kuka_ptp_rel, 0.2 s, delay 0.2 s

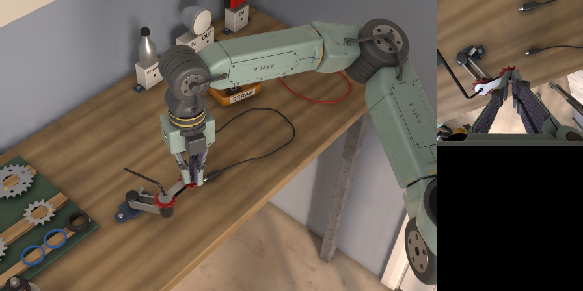R joints 57 113 -78 102 -65 96 92, 693 -16 98, -1 0 -100, -70 -71 0, 7. Torso joints 547. Camera 361 633 940, 27 -63 -72, -92 -39 0

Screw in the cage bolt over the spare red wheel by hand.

PTP_REL {A1 -0.18, A2 1.52, A3 -1.51, A4 -0.24, A5 0.72, A6 -1.49, A7 24.10}
GRIP(0.0)
SET_torso({t1 1.8})
